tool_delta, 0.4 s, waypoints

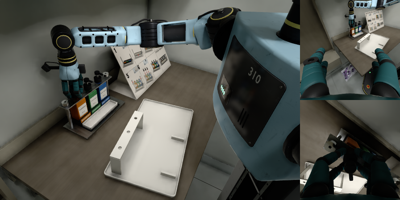R -264 489 631, 0 100 1, -10 -1 100, 17, tips 20 -16 131, 19 18 131, -19 14 130, -19 -13 130. L 8 329 38, -43 37 82, 90 8 44, 112, tips 19 66 131, 19 -66 131, -19 -66 131, -19 66 131. Base. Camera 1506, 3 63 78, 100 -5 0

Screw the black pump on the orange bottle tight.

R500500477500500500508t499495500i500503500m500507501r500492501 L500500500 B501500500
